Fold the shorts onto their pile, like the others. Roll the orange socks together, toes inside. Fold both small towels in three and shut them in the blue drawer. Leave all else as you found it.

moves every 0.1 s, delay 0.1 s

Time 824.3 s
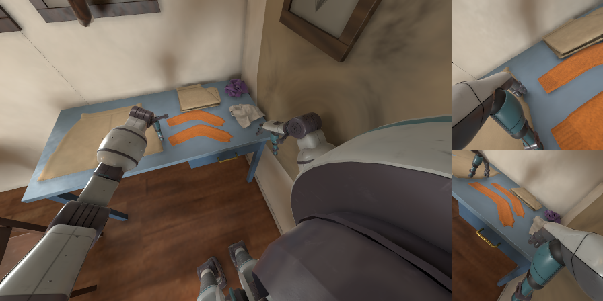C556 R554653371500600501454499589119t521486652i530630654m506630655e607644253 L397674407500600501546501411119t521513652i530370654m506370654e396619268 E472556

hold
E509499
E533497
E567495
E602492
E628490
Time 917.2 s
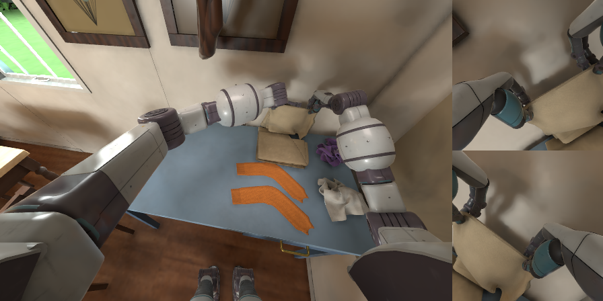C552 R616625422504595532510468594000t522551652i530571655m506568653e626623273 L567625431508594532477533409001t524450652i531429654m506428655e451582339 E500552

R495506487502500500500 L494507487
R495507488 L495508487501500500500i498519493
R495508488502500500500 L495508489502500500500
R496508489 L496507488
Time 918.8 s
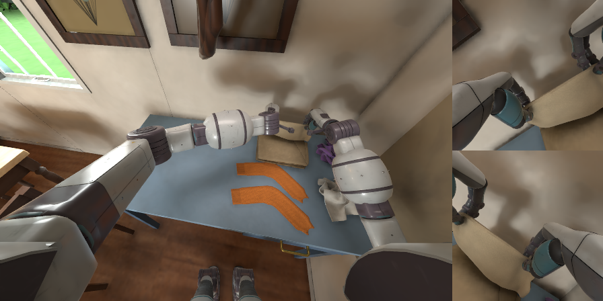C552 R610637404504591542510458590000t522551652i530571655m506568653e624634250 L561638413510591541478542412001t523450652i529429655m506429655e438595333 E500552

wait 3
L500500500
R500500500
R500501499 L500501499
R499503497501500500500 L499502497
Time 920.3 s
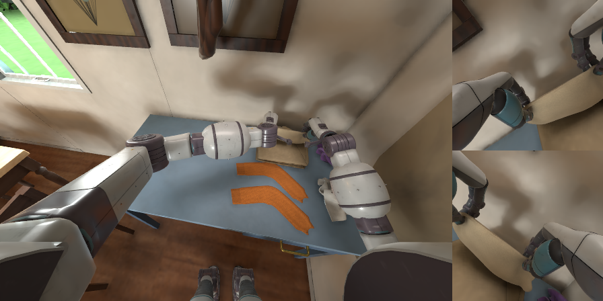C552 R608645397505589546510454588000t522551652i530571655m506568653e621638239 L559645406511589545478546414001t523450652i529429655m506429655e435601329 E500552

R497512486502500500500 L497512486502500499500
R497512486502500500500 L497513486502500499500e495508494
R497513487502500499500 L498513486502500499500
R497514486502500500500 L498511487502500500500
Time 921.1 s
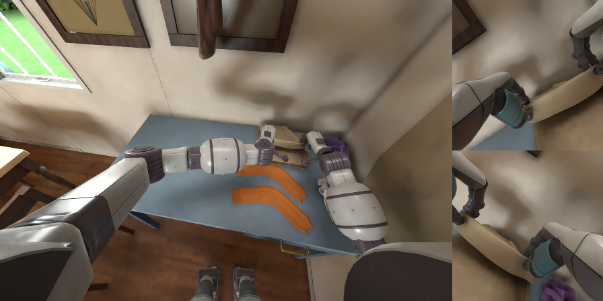C552 R606655386505585552509448585000t522551652i530571655m506568653e615642223 L557655395513585550479552417001t523450652i529429655m506429655e431609323 E500552

R497513486503500500500 L498513486503500499500e497508493
R497513486503500500500 L497513487503500499500
R498513487503500500500 L497513487503500500500
R498513487503500499500 L497513486503500500500
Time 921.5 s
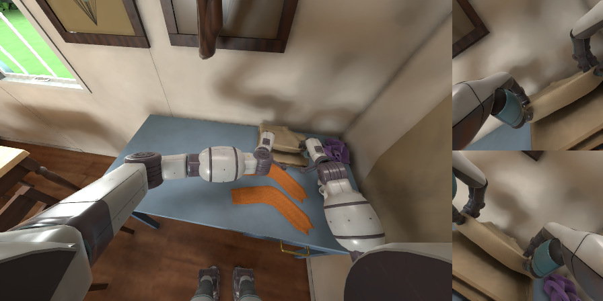C552 R605660381506583555509445583000t522551652i530571655m506568653e610644216 L556660390514583554480556419001t523450652i529429655m506429655e430613320 E500552

R498514486503500499500 L498512487503500499500
R497513487503500500500 L497513487503500499500
R498513488503500500500 L497513488
R498511489503500500500 L498512489502500499500e498506494
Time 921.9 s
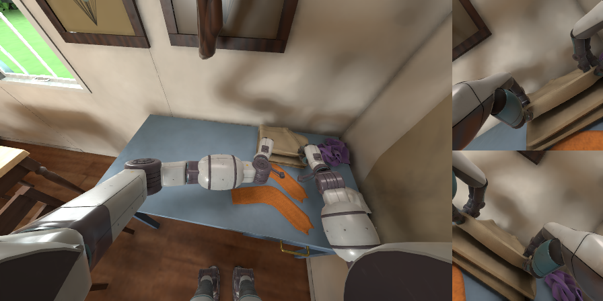C552 R605665376507581559508441580000t522551652i530571655m506568653e606645209 L555665385515581557480559422001t523450652i529429655m506429655e429618316 E500552

R499510490 L499510491502500499500
R499508493501500500500 L499508492502500500500
R499505496501500500500 L499505495
hold
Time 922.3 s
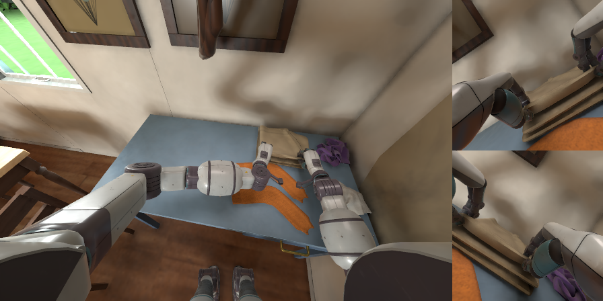C552 R604668373507579561508439579000t522551652i530572655m505568653e602646204 L555668382515579559481561423001t523450652i529428655m506429655e428620313 E500552

R500503499
L500502500
hold
hold
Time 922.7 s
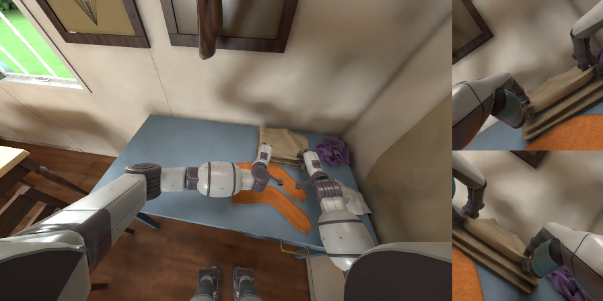C552 R604669372507578562508438578000t522551652i530572655m505568653e602646204 L555669381515579560481562424001t523450652i529428655m506428655e428620313 E500552

hold
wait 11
R500502497 L499501498
R499501495 L499500496
R499501494498500500500 L499500495
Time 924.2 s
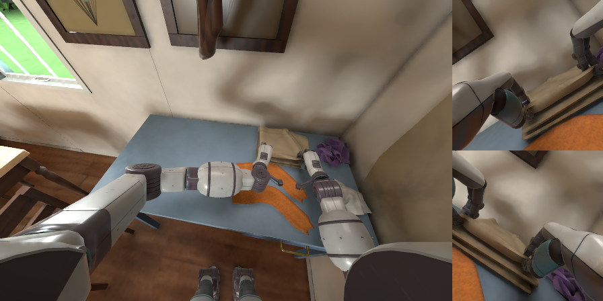C552 R604669372507578562508438578000t522551652i530572655m505568653e601646203 L555669381515579560481562424001t523450652i529428655m506428655e428620313 E500552

R499500494 L499499495499500500500
L499500496
hold
hold
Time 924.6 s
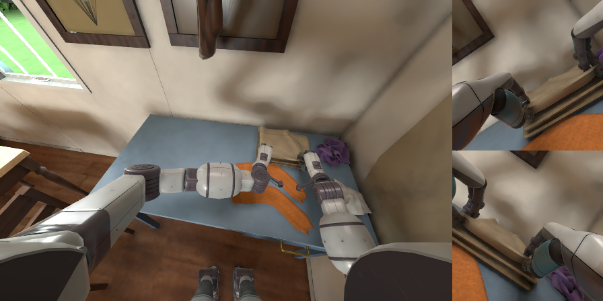C552 R604668370507579561508439578000t522552652i530572655m505568653e602646201 L554668379515579560481562424001t523450652i529428655m506428655e427621312 E500552

hold
R500500499 L500500499
R500499499t502516493i499486494m501498499 L500499499t501484493i501514494m500506496
R500499499t500498499i499499498m500508501 L500498498t500501499i501500498m500496499
R500499499t499482501i499511499m500515501 L500498498t499516501i501489499m500488499
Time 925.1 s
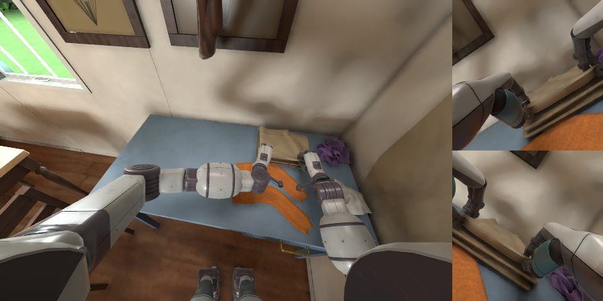C552 R604668369507579561508439579000t522552652i530572655m506568653e602646201 L554668379515579560481561424001t523450652i529428655m506428655e427621312 E500552

R500498498t499479502i500514500m500516502 L500498498t498520502i500486500m501487500
R499497498t500480502i500514501m500512502 L500498499t498520502i500486501m501489501
R499498499t500489501i500506501m500505501 L500498499t499513501i500494501m500496501
R499499499t500494500i500501500m500501500 L500500499t499510500i500499500
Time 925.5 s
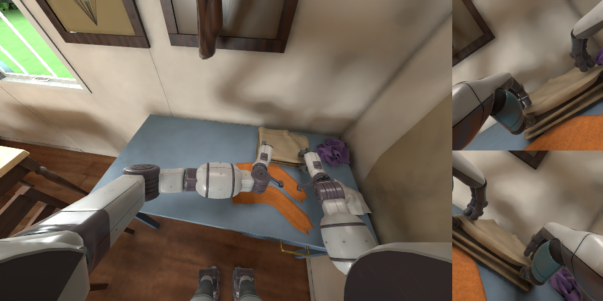C552 R603667369507579561508439579030t521534653i530585655m506584655e602645201 L554667378515579560481561423029t522465653i530415654m506415654e427621313 E500552

R500498500t500501500i500499500 L500498499t500502500
R500498499 L500498499t500498500i500501500
R500498498 L500498498t501496500i500501500
R500498498 L500498498
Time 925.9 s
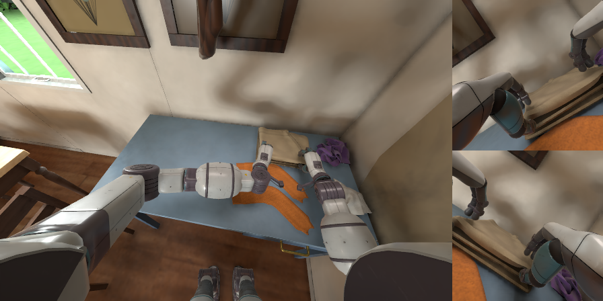C552 R603666369507579561508439579035t521530653i530586655m506586655e602645201 L554666378515579559481561423038t521473653i530414654m506414655e426621312 E500552

hold
hold
hold
hold
hold
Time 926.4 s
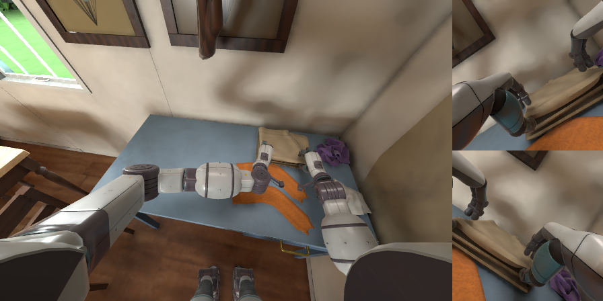C552 R603666368507579561508439579035t521531653i530585655m506585655e602645200 L554666377515579559481561423035t521470653i530415655m506414655e426621312 E500552

R498497495 L499497495e498497502
R497492489499501500500 L498493489499500500500
R495487482 L496488482498500501500
R495484478498501500500 L494485477
R496483475496500500500 L490484477497501501500e487496500
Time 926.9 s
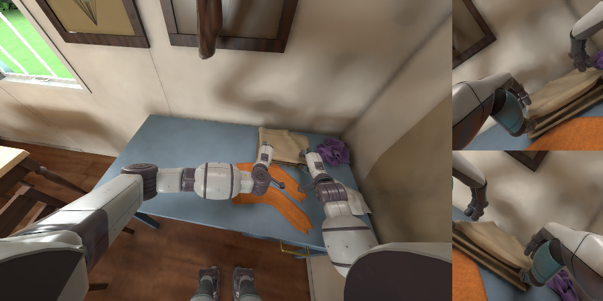C552 R602664365507580560509439579035t521531653i530585655m506585655e601645197 L553664374515580559481561423035t521470653i530415655m506414655e425620312 E500552

R498483475495500501500 L488485480495502502500
R500485476494500501500 L485486485492503503500
R501486477493500501500 L482487487491503504500
R500485478492500501500e524483489 L478487489491503504500e475484505
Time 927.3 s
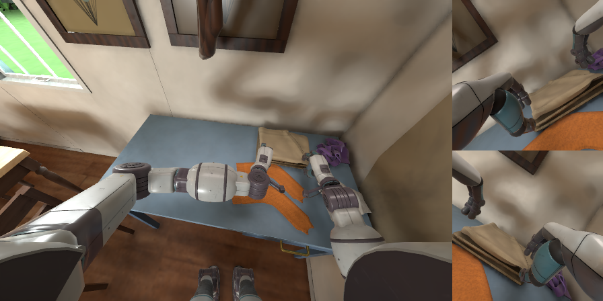C552 R601657354507583555510444583035t521531653i530585655m506585655e605640189 L549657365514584553477555420035t521470653i530415655m506414655e418618313 E500552

R500486478491500501500e524482490 L474488489490504503500e471482505
R502487479492500501500 L471489490490504503500e468480503
R502488479492500501500 L468490491490504503500e466480501
R503488481492500501500 L465490492491504504500e464477499
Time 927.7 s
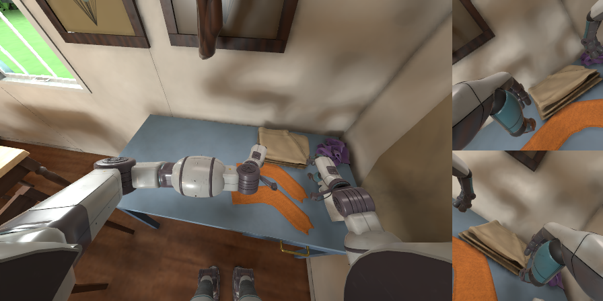C552 R601651345505589546510454588034t521531653i530585655m506585655e613634184 L539652359513590541470543415035t521469653i530415655m506414655e407611314 E500552

R504489481491500501500 L461491494490504504500e461475497
R505490483492500501500 L458492495490504503500e458473494
R505493484492500501500 L455493497490504503500e456471492
R505494487492500501500 L455496498491503503500e458471490
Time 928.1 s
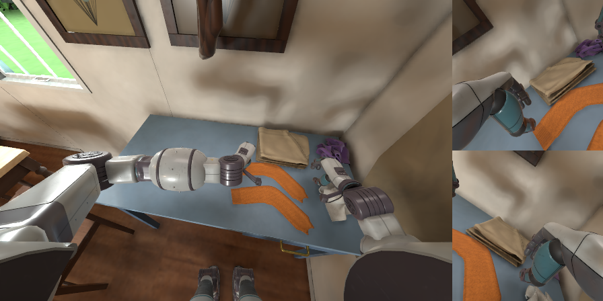C552 R603647337504593536511464592034t521531653i530585655m506585655e621627182 L524649356511595529464531412035t521469653i530415655m506414655e392602313 E500552

R506495489493500500500 L458496500492503503500
R506497492495500500500 L466498500493503502500
R505499494496500500500 L475499501495502502500
L486500500
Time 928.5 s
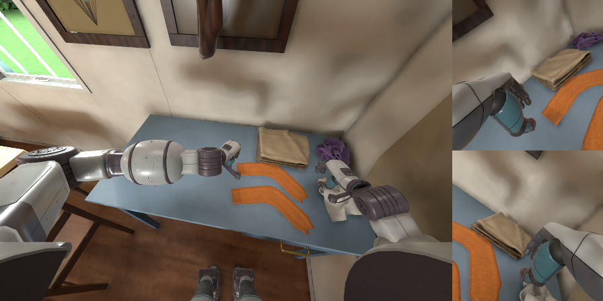C552 R605645332504596528511472595034t521531653i530585655m506585655e627622181 L507647355508598518459520411035t521469653i530415655m506414655e376591308 E500552

hold
hold
hold
hold
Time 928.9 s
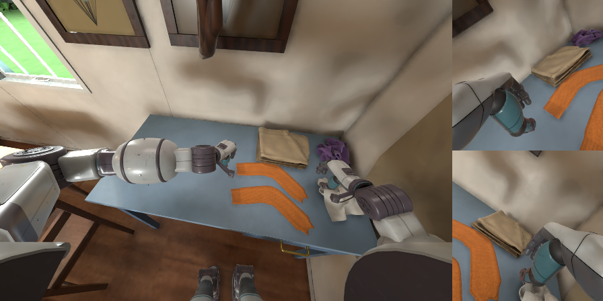C552 R606645331503597526511474596034t521531653i530585655m506585655e628621182 L504647355507598516458518411035t521469653i530415655m506414655e373589306 E500552

B499501496
B496504485
B491508467
B486513450
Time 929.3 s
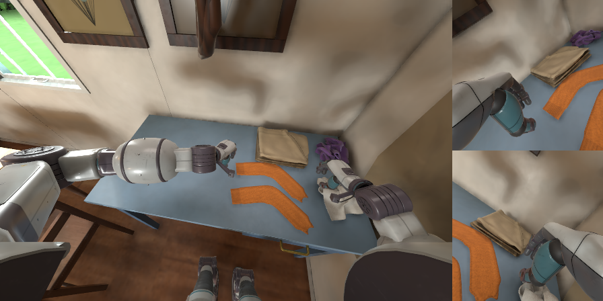C552 R606645331503597526511474596034t521531653i530585655m506585655e628621180 L504647355507598516458517411035t521469653i530415655m506414655e374589307 E500552

L499499498500500500500 B482516437
B481518430
R499499499500500500500 B480519427
B481518429
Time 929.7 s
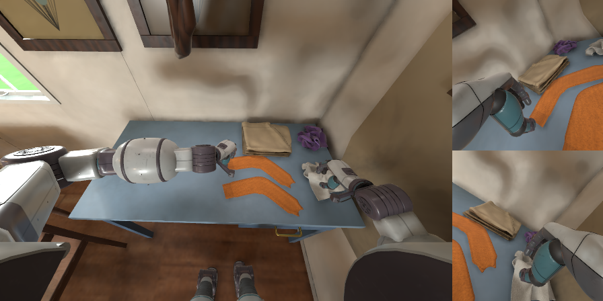C552 R606645331503597526511474596034t521531653i530585655m506585655e628621182 L504647355507598516458517411035t521469653i530415655m506414655e373589307 E500552

B483516435
B486513447
B490509463
B494505481
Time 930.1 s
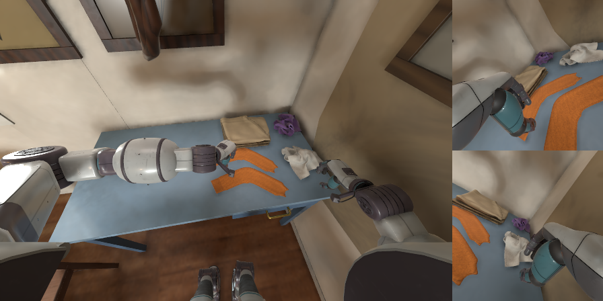C552 R606645331503597526511474596034t521531653i530585655m506585655e629621182 L504647355507598516458517411035t521469653i530415655m506414655e374589307 E500552

hold
hold
hold
hold
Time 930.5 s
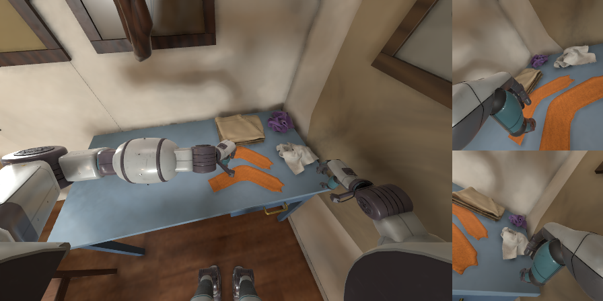C552 R606645331503597526511474596034t521531653i530585655m506585655e629621182 L504647355507598516458517411035t521469653i530415655m506414655e374589306 E500552

hold
R496500503500498500500 L498500501500501500500t500501500i500499500m500499500
R491500508499495500500t500497500i500503500m500503500 L496500504499503500500t500503500i500497500m500497500
R486500513498492499500 L493501507499505501500
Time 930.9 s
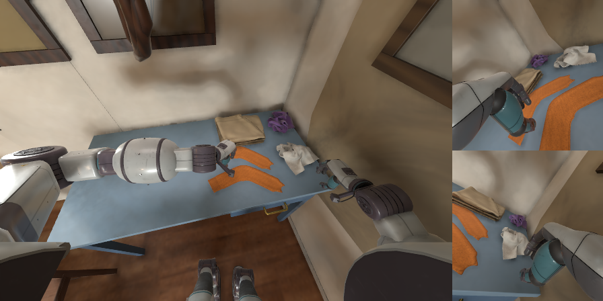C552 R605645331503597526511474596034t521531653i530585655m506585655e629621183 L503647355507598516457517411035t521470653i530415655m506414655e373589307 E500552

R481501516498490499500 L492501509499507501500
R478502520498488499500 L490502510498508501500
R476502521497486500500 L489502511498508501500
R475502521497485500500 L489503512498508501500
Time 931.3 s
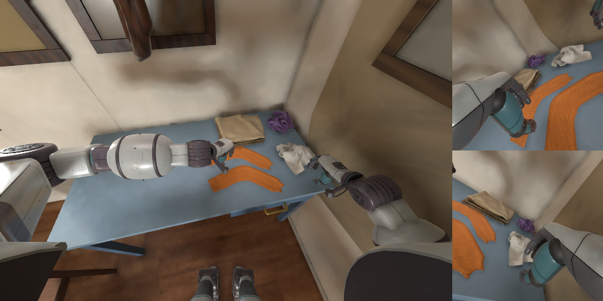C552 R598645337502597523497477597040t521528653i530588655m506588655e636619192 L500648358507599514450515415040t521472653i530412655m506411655e370585306 E500552

R475503521497485500500 L489505512498509501500
R476504521497486500500 L489505512498509501500
R476504521497486500500 L489505512498509501500
R476506520497485500500 L490507512498509501500
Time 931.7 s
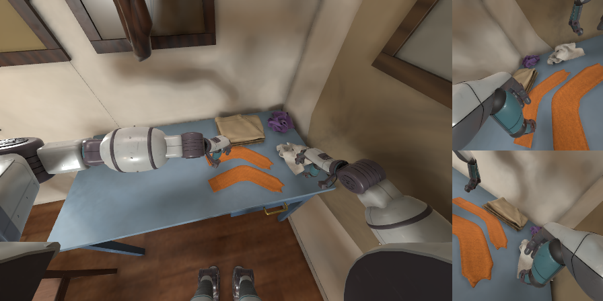C552 R588647346499598519478481596040t521528653i530588655m506588655e645614208 L496650362506599511439512421040t521472653i530412655m506411655e366579305 E500552

R477506520497485500500 L489507512498508501500e496483504
R478507520497485500500 L489508512498508501500
R478507520498486500500 L490508512498509501500
R478508519498486500500 L490510512498509501500
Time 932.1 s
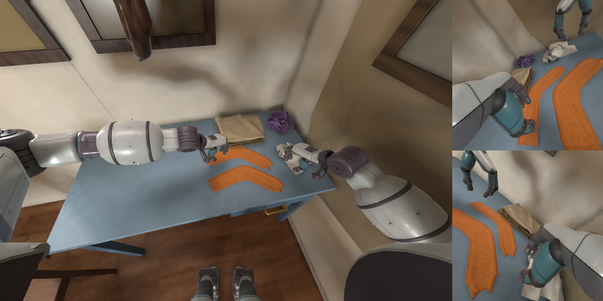C552 R579649353497599514459486590040t521528653i530588655m506588655e650611225 L492652367505600508430509429040t521472653i530412655m506411655e365573307 E500552

R477508518497485500500 L491509512498509501500
R478509518497485500500 L490510512498509501500
R478510518497486500500 L491511513498509501500
R479512518497486500500 L491512512498508502500
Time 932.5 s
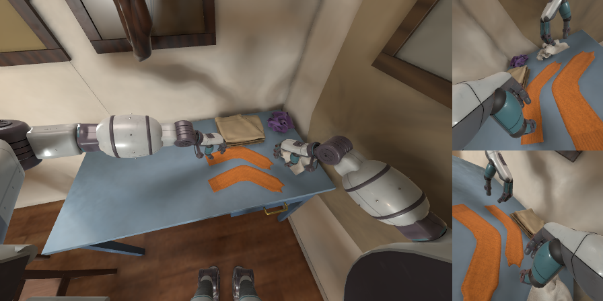C552 R570653360496599509441490580040t521528653i530588655m506588655e649611240 L488656372505600505422507438040t521472653i530412655m506411655e365567309 E500552

R479513518497486500500 L491513512498508502500
R479517517497486499500 L491515512498509502500
R479523516497487498500 L491519512498510501500e512488514
R481528515498489497500 L492522512499510501500e513492513
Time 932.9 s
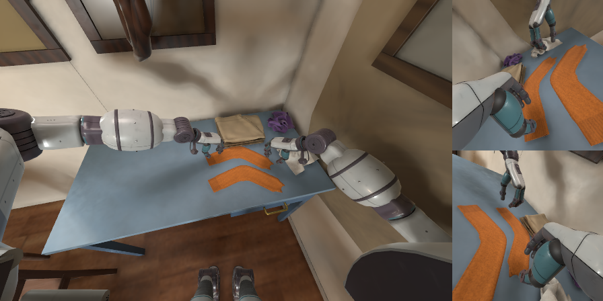C552 R562658367496600504427494568040t521528653i530588655m506588655e643615253 L484662376502600502415503448040t521472653i530412655m506411655e368562314 E500552

R484531513498491497500 L493523511499509502500
R488527509498493498500 L495521507499507502500
R491520506499494499500 L497515505499505501500
R496510504 L498507503
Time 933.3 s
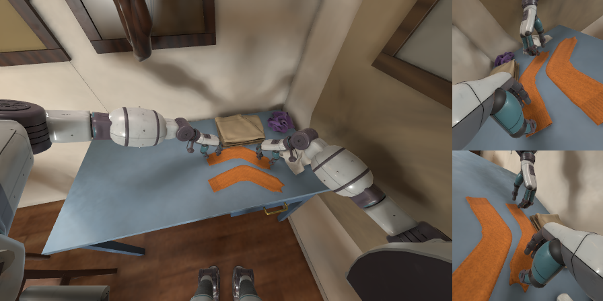C552 R555669372499600501418499558040t521528653i530588655m506588655e635620263 L482670380501600500409501458040t521472653i530412655m506411655e373562318 E500552

hold
R500500499 L500500499
R500500499
hold
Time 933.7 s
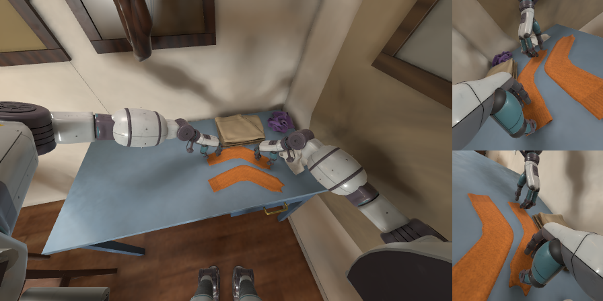C552 R554673373500600500416500555040t521528653i530588655m506588655e634621264 L481673382500600500408500461040t521472653i530412655m506411655e374563319 E500552

hold
hold
hold
R501500501
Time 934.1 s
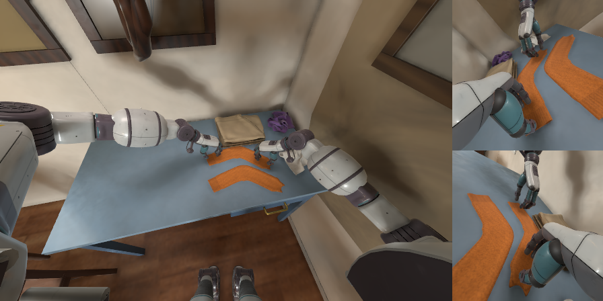C552 R554673373500600500416500555040t521528653i530588655m506588655e634621264 L481673381500600500408500461040t521472653i530412655m506411655e374563319 E500552

hold
hold
hold
R499502500 L500502500
R499505500 L500505500
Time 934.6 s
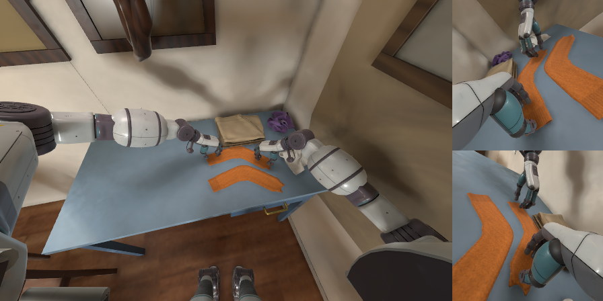C552 R554673374500600500416500555040t521528653i530588655m506588655e634621264 L481673381500600500408500461040t521472653i530412655m506411655e374563319 E500552

R500509499 L500509500
R501510500 L500510500
R500508500 L500508500
R500505500 L500505500
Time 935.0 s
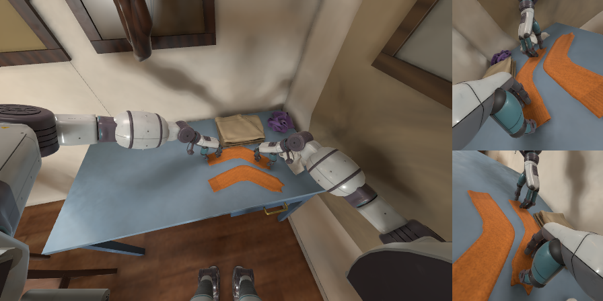C552 R554676374500600500416500555040t521528653i530588655m506588655e633622264 L481676381500600500408500461040t521472653i530412655m506411655e375565319 E500552

R499503500 L500503500
R500503500 L500503500
R500503500 L500503500
R500504499 L500503500
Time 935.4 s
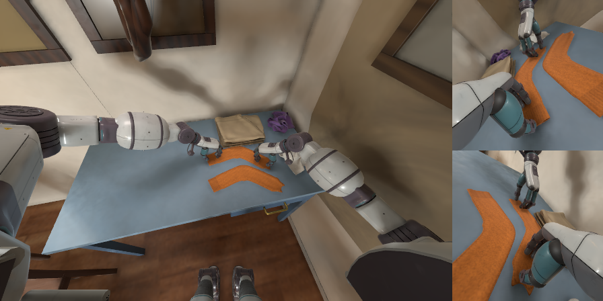C552 R554677374500600500416499555040t521528653i530588655m506588654e633622264 L481677382500600500408500461040t521472653i530412655m506411655e375566319 E500552

L500503500
hold
L500503500
R500503500
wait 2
R500503501t501501500i500499500 Lt500499500
R499502501t501507499i500496499m500498500 L501502500t501491499i500505499m500503499
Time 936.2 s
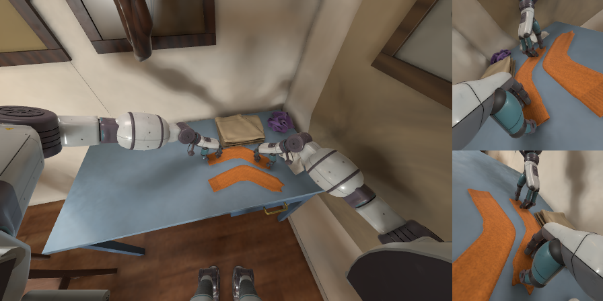C552 R554677374500600501416500555040t521528653i530588655m506588654e633622264 L481678382500600500408500461040t521473653i530412654m506412654e376566319 E500552

R498502502t502515497i500490498m500496499 L501502501t501482497i500510498m500506499
Rt502524494i500485496m500493498 L502502501t502473493i500516496m500509497
R498502502t502525493i500484496m500492498 L502501502t502476493i500515496m500509498
Ri500488496m500492498 L502501501t502484495i499512497m500508498
